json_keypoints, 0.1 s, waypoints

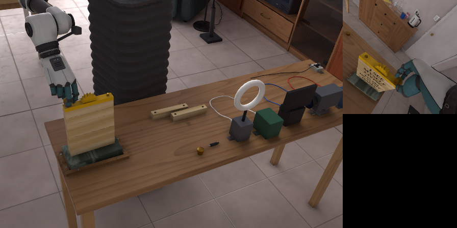R 449 -584 268, 0 1 -100, 100 -7 0, 16, tips 9 31 124, 25 60 125, 2 64 126, -10 41 57, -22 42 51. Base. Camera 1297 -975 968, -55 54 -63, 65 75 8
{"arm": {"points": [448.8, -584.7, 388.1, 430.7, -582.7, 268.1, 466.7, -585.1, 268.0], "thumb": [9.2, 30.9, 123.8], "index": [24.7, 59.9, 124.7], "middle": [2.1, 64.1, 125.8], "ring": [-9.6, 41.3, 56.7], "little": [-21.8, 41.5, 51.0]}, "base": [0.0, 0.0, 0.000]}

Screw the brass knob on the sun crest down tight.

{"arm": {"points": [449.1, -586.4, 388.0, 430.9, -584.7, 268.1, 466.7, -587.2, 268.0], "thumb": [8.7, 29.5, 123.7], "index": [23.1, 61.8, 124.5], "middle": [0.2, 64.9, 125.6], "ring": [-9.8, 40.9, 57.1], "little": [-21.3, 41.0, 50.9]}}
